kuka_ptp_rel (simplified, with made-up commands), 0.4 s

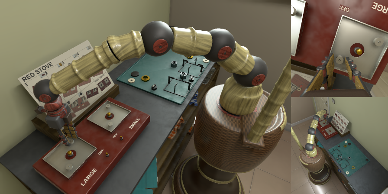R joints -29 52 15 50 0 63 -158, 725 384 105, 0 0 -100, -13 99 0, 33. Torso joints 257. Base. Camera 235 768 816, 24 -70 -67, -95 -31 -2

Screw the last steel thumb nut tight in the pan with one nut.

PTP_REL {A1 0.08, A2 0.38, A3 -1.57, A4 1.83, A5 0.32, A6 -0.81, A7 -8.20}
GRIP(9.5)
